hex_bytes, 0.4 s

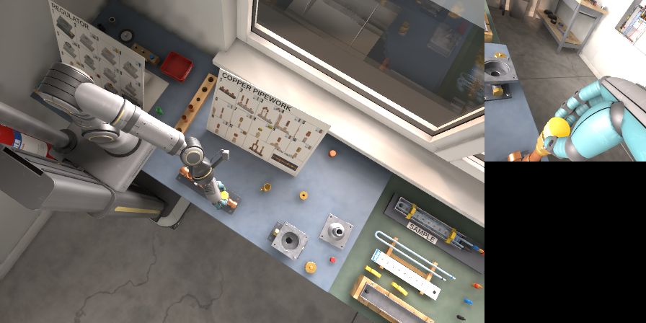R -44 938 75, 32 95 1, 10 -3 -99, 22, tips 13 22 104, 18 56 105, 3 56 105. Base. Camera 1176, 2 98 19, 100 -2 0

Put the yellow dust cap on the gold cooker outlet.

7E37F8849800800800EA9800800800800800800800800800800800800
